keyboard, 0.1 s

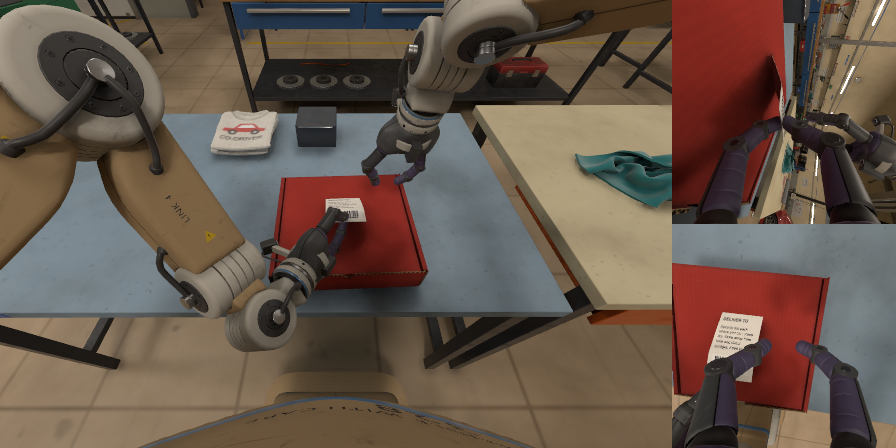R 100 337 370, -9 97 23, 99 6 11, 28, tips 0 -23 146, 0 22 147. L 13 373 298, 44 25 86, 0 -96 28, 0, tips 0 5 145, 0 -8 146. Base. Head 0 52. Camera 485, 0 79 61, 100 0 0

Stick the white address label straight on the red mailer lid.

R> a8 f2 w1 l1 L> d1 f2 s1 k1
